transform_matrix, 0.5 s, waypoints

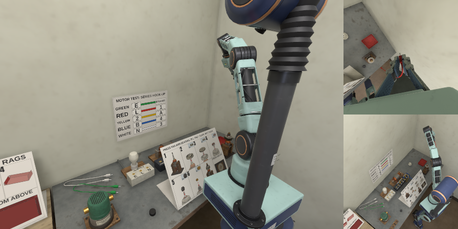R 488 -403 552, -6 -56 -83, -7 -82 56, 11. Base. Camera -271 501 671, 84 -43 -34, -45 -89 2
matrix: 0.996 -0.072 -0.059 0.488 -0.093 -0.825 -0.557 -0.403 -0.008 0.561 -0.828 0.552; gripper: 0.011
base: 0.000 0.000 0.000

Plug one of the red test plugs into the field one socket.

matrix: 0.964 0.242 -0.109 0.565 0.134 -0.798 -0.587 -0.311 -0.229 0.551 -0.802 0.536; gripper: 0.000
